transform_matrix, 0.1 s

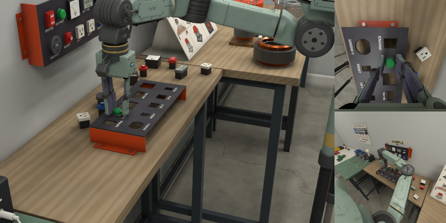R 583 485 68, 1 0 -100, 98 18 1, 28. Camera -55 1325 578, 45 -77 -45, -86 -51 0
matrix: -0.179 0.984 0.006 0.583 0.984 0.179 0.001 0.485 -0.001 0.006 -1.000 0.068; gripper: 0.028

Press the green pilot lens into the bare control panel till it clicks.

matrix: -0.179 0.984 0.005 0.583 0.984 0.179 0.001 0.485 0.000 0.005 -1.000 0.068; gripper: 0.038
